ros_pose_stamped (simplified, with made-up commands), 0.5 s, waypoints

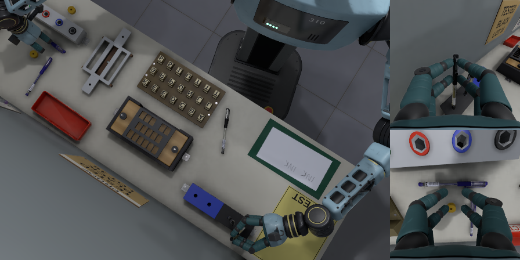R 293 -737 46, 0 1 -100, 29 96 0, 23, tips 19 -20 131, 19 20 131, -19 20 131, -19 -19 131. L 656 51 167, 51 -79 -33, -83 -55 2, 3, tips 19 11 130, 19 -9 130, -19 -10 130, -19 11 131. Base. Camera 525 -109 1186, -11 -4 -99, -32 95 -1
right_pose: {position: {x: 0.2933, y: -0.7375, z: 0.0460}, orientation: {x: -0.148, y: -0.989, z: -0.003, w: 0.001}}
right_gripper: {position: 0.0233}
right_thumb: {thumb_x: 0.0187, thumb_y: -0.0197, thumb_z: 0.1312}
right_index: {index_x: 0.0186, index_y: 0.0198, index_z: 0.1313}
right_middle: {middle_x: -0.0186, middle_y: 0.0196, middle_z: 0.1315}
right_ring: {ring_x: -0.0186, ring_y: -0.0195, ring_z: 0.1314}
left_pose: {position: {x: 0.6560, y: 0.0512, z: 0.1666}, orientation: {x: 0.721, y: -0.382, z: 0.505, w: 0.280}}
left_gripper: {position: 0.0035}
left_thumb: {thumb_x: 0.0187, thumb_y: 0.0108, thumb_z: 0.1301}
left_index: {index_x: 0.0186, index_y: -0.0088, index_z: 0.1303}
left_middle: {middle_x: -0.0186, middle_y: -0.0101, middle_z: 0.1301}
left_ring: {ring_x: -0.0186, ring_y: 0.0107, ring_z: 0.1306}
base: {forward: 0.0000, left: 0.0000, turn_left: 0.000}

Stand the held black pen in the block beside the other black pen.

right_pose: {position: {x: 0.2932, y: -0.7374, z: 0.0461}, orientation: {x: -0.148, y: -0.989, z: -0.003, w: 0.001}}
right_gripper: {position: 0.0232}
right_thumb: {thumb_x: 0.0188, thumb_y: -0.0193, thumb_z: 0.1313}
right_index: {index_x: 0.0186, index_y: 0.0199, index_z: 0.1312}
right_middle: {middle_x: -0.0186, middle_y: 0.0197, middle_z: 0.1314}
right_ring: {ring_x: -0.0186, ring_y: -0.0188, ring_z: 0.1313}
left_pose: {position: {x: 0.6574, y: 0.0494, z: 0.1624}, orientation: {x: 0.721, y: -0.382, z: 0.505, w: 0.280}}
left_gripper: {position: 0.0000}
left_thumb: {thumb_x: 0.0187, thumb_y: 0.0024, thumb_z: 0.1267}
left_index: {index_x: 0.0186, index_y: 0.0077, index_z: 0.1216}
left_middle: {middle_x: -0.0186, middle_y: 0.0078, middle_z: 0.1211}
left_ring: {ring_x: -0.0186, ring_y: -0.0083, ring_z: 0.1207}
base: {forward: -0.0001, left: 0.0003, turn_left: 0.000}
